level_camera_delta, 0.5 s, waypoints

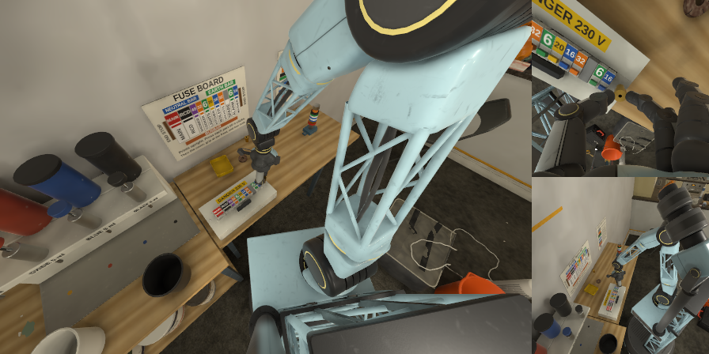R -10 654 436, 0 100 0, 30 0 95, 17, tips 0 -22 176, 30 95 177, 0 19 178, -30 94 176. Camera 757, 0 83 55, 100 0 0

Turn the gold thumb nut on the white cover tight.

R500499499499598500485t500509496i500500500m500485494r500500500
